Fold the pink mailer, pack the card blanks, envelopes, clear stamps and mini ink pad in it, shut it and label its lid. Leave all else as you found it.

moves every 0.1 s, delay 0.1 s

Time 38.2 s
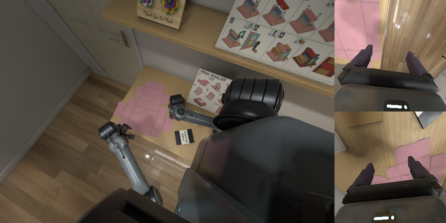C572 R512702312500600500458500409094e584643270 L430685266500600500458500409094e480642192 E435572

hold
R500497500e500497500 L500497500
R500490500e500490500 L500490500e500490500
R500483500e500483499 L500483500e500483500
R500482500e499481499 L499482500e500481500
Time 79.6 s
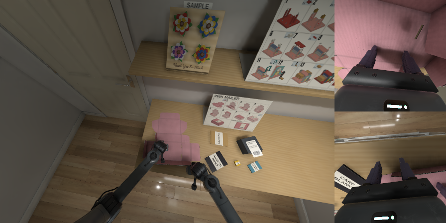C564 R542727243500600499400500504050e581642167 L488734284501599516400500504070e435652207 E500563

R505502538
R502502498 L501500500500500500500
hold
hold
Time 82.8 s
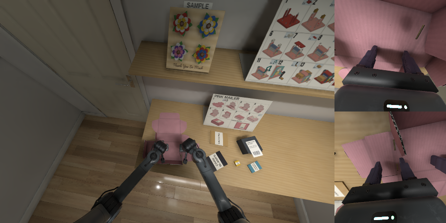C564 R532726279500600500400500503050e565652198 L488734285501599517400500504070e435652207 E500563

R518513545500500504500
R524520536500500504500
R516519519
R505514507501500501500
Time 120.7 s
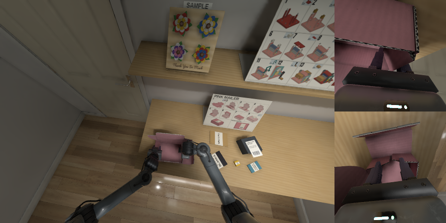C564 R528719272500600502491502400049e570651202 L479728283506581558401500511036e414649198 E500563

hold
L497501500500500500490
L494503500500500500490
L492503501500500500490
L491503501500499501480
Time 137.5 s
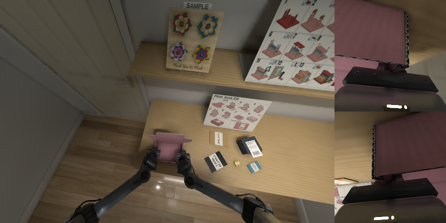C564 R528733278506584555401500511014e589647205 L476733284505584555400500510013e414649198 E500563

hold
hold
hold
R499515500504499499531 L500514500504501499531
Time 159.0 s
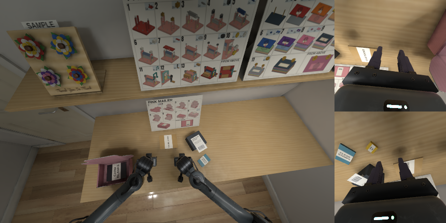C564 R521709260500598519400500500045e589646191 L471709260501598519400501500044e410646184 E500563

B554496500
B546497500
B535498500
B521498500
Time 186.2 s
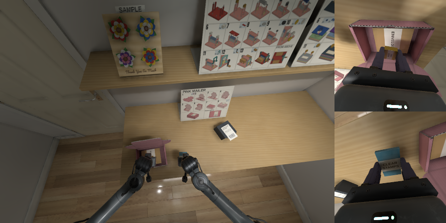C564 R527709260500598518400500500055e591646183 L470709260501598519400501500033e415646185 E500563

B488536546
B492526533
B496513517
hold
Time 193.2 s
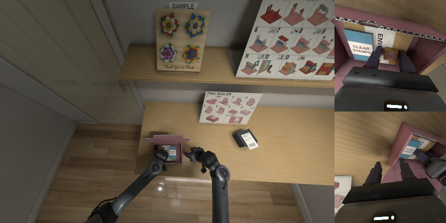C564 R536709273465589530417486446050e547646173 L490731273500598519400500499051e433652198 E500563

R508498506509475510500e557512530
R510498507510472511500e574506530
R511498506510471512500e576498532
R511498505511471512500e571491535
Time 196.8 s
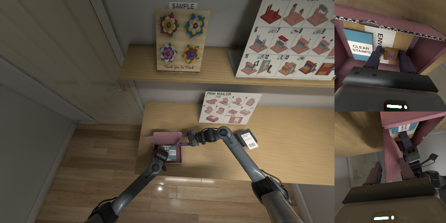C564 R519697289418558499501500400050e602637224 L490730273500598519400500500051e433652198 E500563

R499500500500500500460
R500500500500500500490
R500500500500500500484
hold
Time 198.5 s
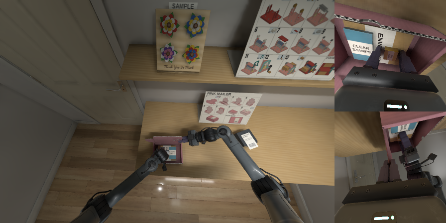C564 R519697289418558498502499400007e602637225 L490731273500598519400500499051e425651205 E500563

Le486495522
Le487494524
Le488493525
L499505498e489492525
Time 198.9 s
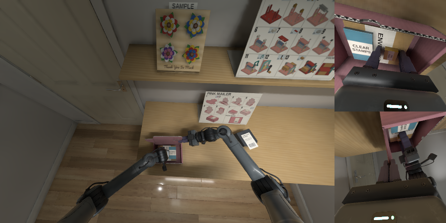C564 R519697289418558498502499400007e602637225 L490731273500598519400500499051e420649215 E500563

R500503500 L498491497500501498500e489495511
R500506500 L498473495500500497500
L496459495500498493500
L493456495500496489500
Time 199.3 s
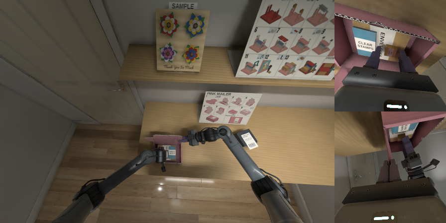C564 R519697290418557499501500400007e602637225 L490722272504598519400504498051e416647218 E500563

L485471498499495487500
L479489501499494486500e489498470
L476497503499494484500e484495478
L476498503498495484500e480493485
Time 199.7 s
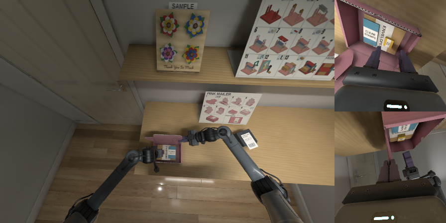C564 R519697290418557499501500400007e602637225 L483712272522596519404524490051e412648202 E500563

L477498503498495484500e479492489
L477497504498495484500e480492489
L477497502498494484500e482492488
L477497503498494484500e484492489
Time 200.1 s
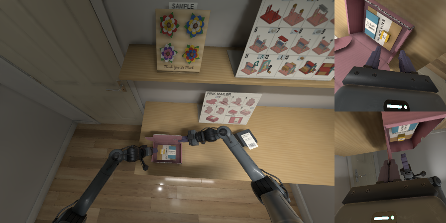C564 R519697290418557499501500400007e602637225 L472711273544588519414547482051e404645196 E500563

L477497503498495484500
L478497503498495485500
L485498502499497490500
L495499500
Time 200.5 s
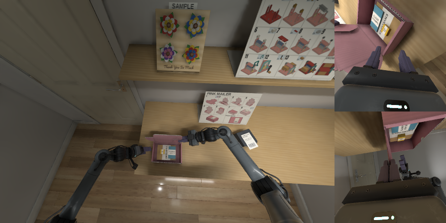C564 R519697290418557499501500400007e602637225 L463709275561577521428564474051e397641192 E500563

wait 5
L499501499
hold
hold
L500500499
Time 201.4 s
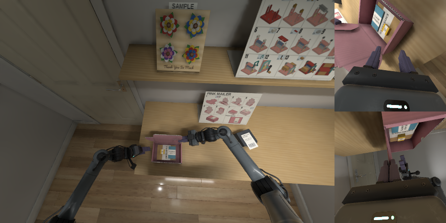C564 R519697290418557499501500400007e602637225 L462709275562576521429566474051e397641191 E500563

hold
L496499506500499500460
L487498521500499500460
L480496533500500500460
L479495537
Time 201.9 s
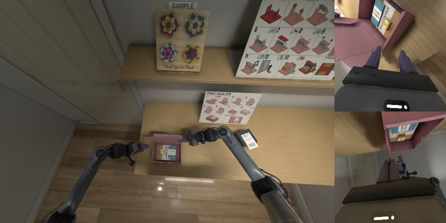C564 R519697290418557499501500400007e602637225 L459708281562575521429566473051e396641195 E500563

L486496533
L502497526500500500463
L516498516
L523500505
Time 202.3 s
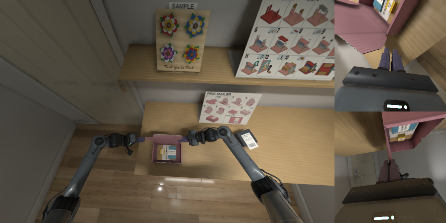C564 R519697290418557499501500400007e602637225 L456707294562575521429566474011e396641208 E500563

L520500495
L518501485
L511501481
L508499480
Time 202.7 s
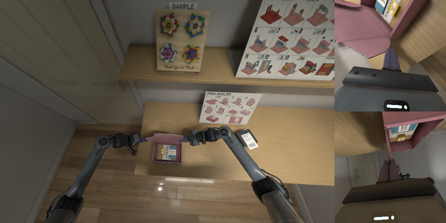C564 R520697290418557500501500400007e602637225 L461706292561576521429565473000e399642208 E500563

L508496482
L510493484
L511491486
L514488488
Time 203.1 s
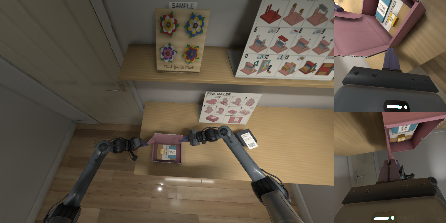C564 R520697290418557499501500400007e602637225 L464705285561576521429565473000e398642201 E500563

L516487492
L516487496
L514487499
L513489502
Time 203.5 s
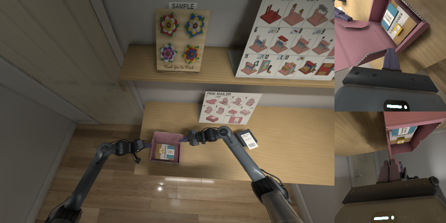C564 R519697291418557500500500400007e602637225 L470700282562576521429565473000e399643199 E500563

R497505493503499499500 L510494501
R498503487511499500500 L506501494
R499503482517499500500 L502506487
R499504481518499500500 L500508485
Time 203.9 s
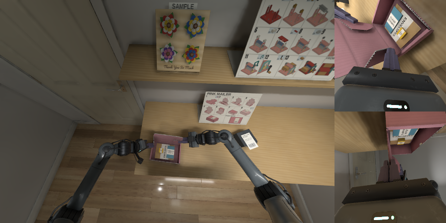C564 R519697288419558507500512401007e604637220 L474699281562576521429565474000e401644199 E500563

R499505483518499501500 L500509487
R499507484518498501500 L500510489
R499509485519498500500 L500512489
R499510485519499500500 L500512489
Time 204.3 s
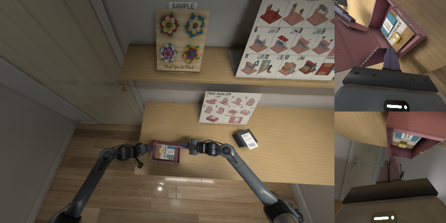C564 R519698282419553523500539408007e608637205 L474703275562575521429566474000e400643194 E500563

R500512486519499500500 L501512490
R500513487518499500500 L501513492
R500514488518499499500 L500513494
R500515489519499499500 L499514494
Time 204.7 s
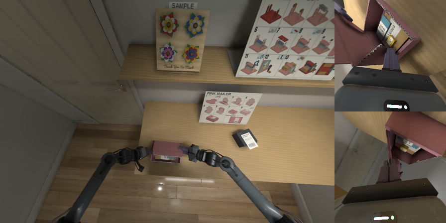C564 R519701276418544537499564423007e609636193 L474709271562576521429566473000e401643190 E500563

R500515490518500499500 L500514495
R500516490518500499500 L500514496
R501513492515500499500 L500512497
R502507496508500500500 L499507498
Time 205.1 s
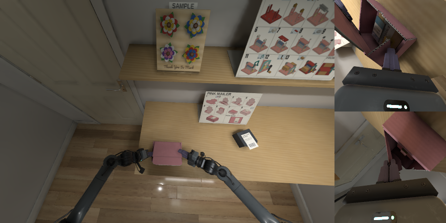C564 R518706273418533547500582443007e606637187 L474715269562575521429566474000e402643188 E500563

hold
hold
hold
L482488497
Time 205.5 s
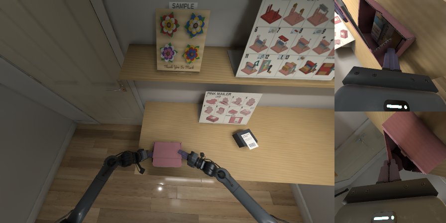C564 R518707272419532549501585447007e605638186 L474716269563575521430566474000e403643187 E500563

L468474493500500501500
L477469487505502505500
L497471484510504508500
L509472481512506509500
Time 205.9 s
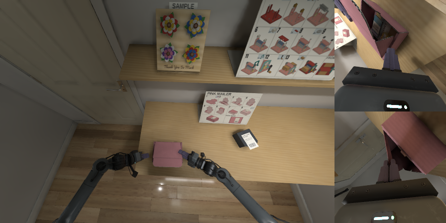C564 R519707272418531549501585447007e606637186 L465705265559577524426563479000e395638182 E500563

L510471482512506511500
L511472482513505511500
L515475483513506511500
L525483487511506511500
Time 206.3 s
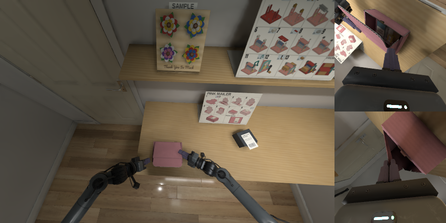C564 R519707272418531549501585447007e605637186 L470693257549580534415553497000e393633170 E500563

R500500499 L535490493510506512500
L536494494509506511500
L532495494507505510500e534508487
L530497494506504508500e540510489
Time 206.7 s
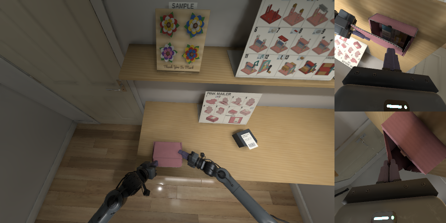C564 R519707272418531549501585447007e605637186 L484688253539582542408537512000e404635161 E500563

R500500500 L535503494504502505500e541512497
L539507495
L540508496
L540508495
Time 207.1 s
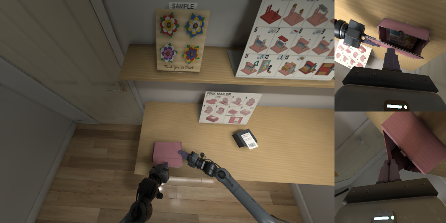C564 R519707272418531549501585447007e605637186 L500689251535583544406531516000e421640159 E500563

L541508495
L538510495
L522517490
L506525488
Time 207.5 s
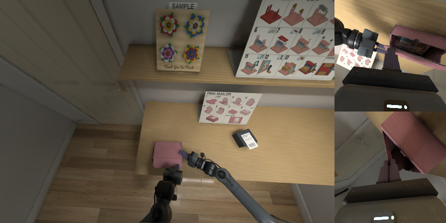C564 R519708272418531548501585447007e605637186 L517694248534582545406531516000e436643162 E500563

L500530491499501500500
L499532499
L499530510
L499526517
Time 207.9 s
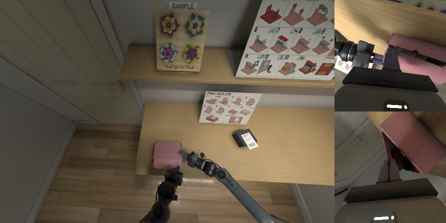C564 R519708272418531548501585447007e605637186 L517706247535583545406531516000e435643163 E500563

L499520524
R499499500500500501500 L498515526
R499501498504500501500 L498510516
R500505494507499501500 L498505506
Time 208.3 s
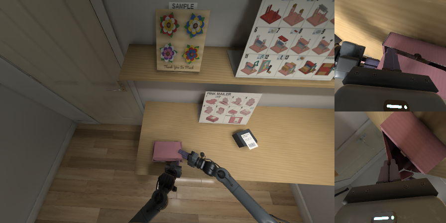C564 R519707273419530549501586448007e605638186 L517714256535583544406531516000e438646169 E500563

R500507493509499501500 L499503499
R500508494508499500500 L499503498
R500508494508499500500 L499504497
R500508494508499501500 L499504497
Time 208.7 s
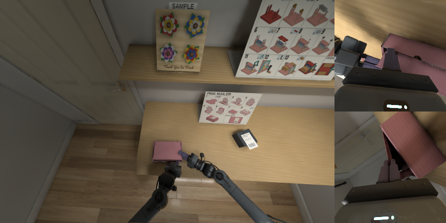C564 R519710271418524553501592460007e603639186 L517715255535583544406531516000e438646169 E500563

L499502498
R500503496501500500500 L497498498
L493487491500499501500
R500502497 L489476485498498504500
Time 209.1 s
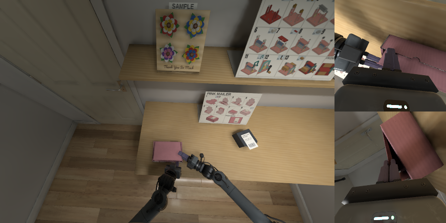C564 R519711271418520554501594466007e602640186 L516715253534583544406530516000e437646168 E500563

L487470492496495509500
L486470505495494513500e528503509
L482478517494494513500e537505516
L477489523494495512500e532507525
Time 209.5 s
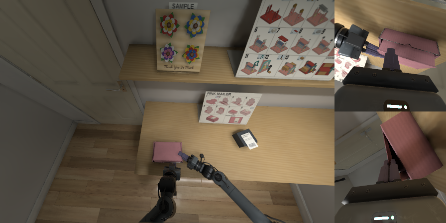C564 R519712270418521554501594465007e602640186 L510702252520589541402518508000e441645167 E500563

L475498526495496510500
L479504525496496509500
L485511522497497507500
L492514517498498505500
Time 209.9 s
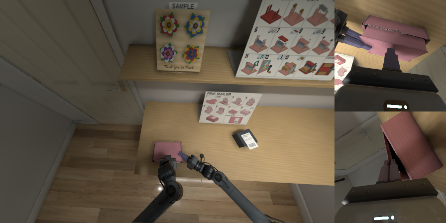C564 R519711270418521554501594465007e602639186 L501702263505593535400504501000e451648178 E500563

L495510508
hold
hold
L500500500
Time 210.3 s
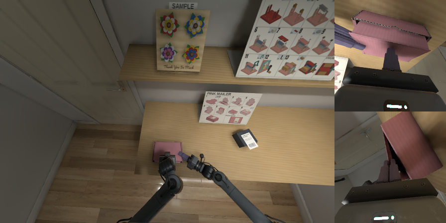C564 R519712270418521554501594465007e602639186 L499706266501594534400501500000e453648183 E500563

hold
hold
hold
R500500500500500501511
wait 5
R500499500500500500497
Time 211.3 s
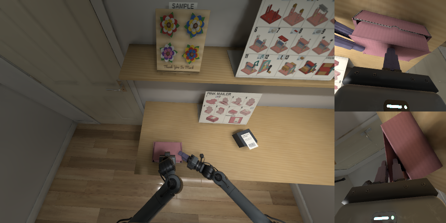C564 R519712270418520554501594465018e602640186 L499706266501594534400501500000e453648183 E500563

hold
R500500500501500501496
R500500500501500501509
hold
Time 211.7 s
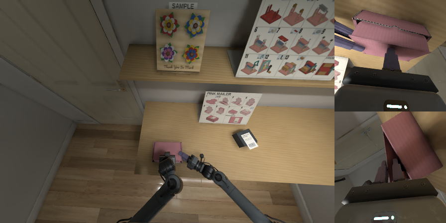C564 R519711270418520554500594466015e602640186 L499706266501594534400501500000e453648183 E500563

R508499495
R520496487
R529493481
R531492480e518483484
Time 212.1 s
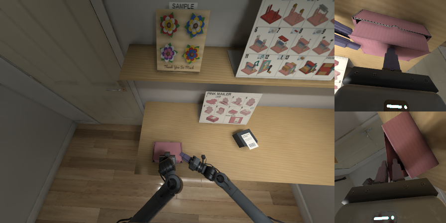C564 R523711267418520554500594466017e605637184 L499705266501594534400501500000e453648183 E500563

R522494486e512488488 L500507500500501500500
R509498494e505495495 L500516500500502500500
Re501500500 L499521500500502501500
L499519499
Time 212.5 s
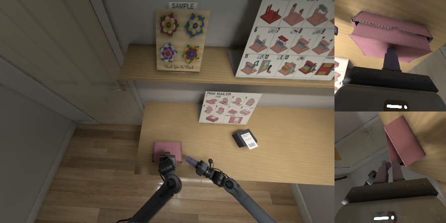C564 R532708261418520554500594466017e610632179 L499709266502594534400501502000e452648182 E500563

L499516498500501500500
L499514498
L499510499
hold
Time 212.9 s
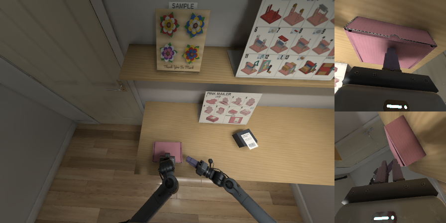C564 R532708261418520554500594466017e610632179 L499716265501594534400500503000e452648180 E500563

L500496500
L500488500
L500487500
hold
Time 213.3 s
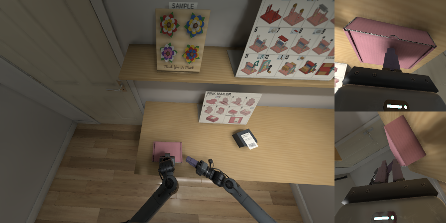C564 R532708261418519554500594466017e610632179 L499715265502594534400500503000e452648180 E500563

hold
hold
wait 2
L501499501
hold
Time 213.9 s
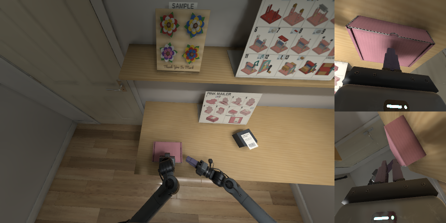C564 R532708261418519554500594466017e610632179 L499713265501594534400500503000e451648180 E500563

L500500501
hold
hold
R495498509501510496509 L483494493498500500500
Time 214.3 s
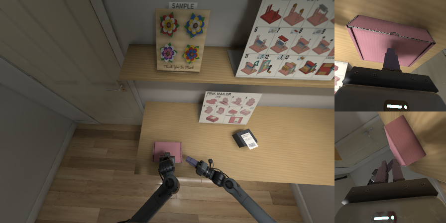C564 R532708261418519554500594466017e610632179 L499713266501594534400500503000e452648181 E500563

R491496517503521492500 L466489486495500500500
R487495517503526491500 L457490484494499500500
R491495519503527491500 L459492489494499500500
R494494519503527491500 L458497496493499500500
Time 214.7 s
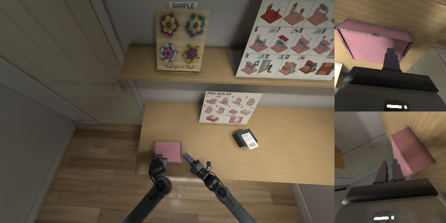C564 R529706268440525576501595469022e601634169 L485709260502596528400501502000e444648177 E500563

R493494518503526491500 L459502502492498500500
R492494517503526491500 L475502503
R494494515503525491500e434508489 L492501502
R496496508502516494500 L500501499499500501500
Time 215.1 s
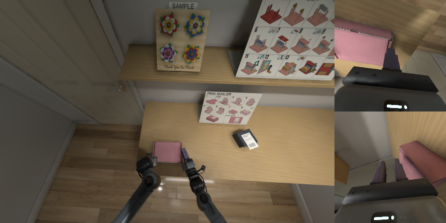C564 R525704276477526594502596474026e578639159 L471709261501598520400501501000e437649177 E500563

hold
hold
hold
hold
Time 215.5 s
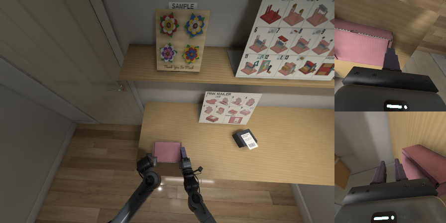C564 R525703277487526596504597474026e567640158 L472709260501598519400501501000e436649179 E500563

hold
hold
R499500501
hold
hold
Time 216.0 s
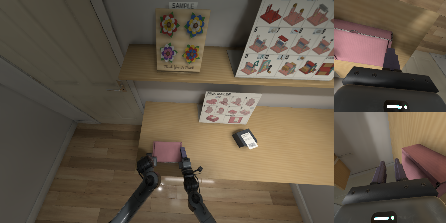C564 R525703277487526596504597474026e566640158 L472709260501598519400500501000e436649179 E500563

hold
B500499500
B499496500
R501500500 B498490502
B497483503
B496477504
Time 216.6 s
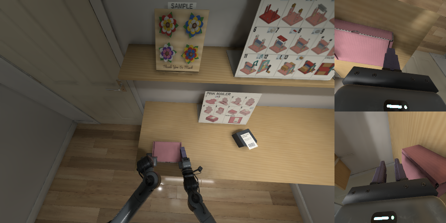C564 R524703277487526596503597474026e566640158 L471709260500598519400500501000e436649179 E500563

B495470505
B494464507
B492458508
B491453509
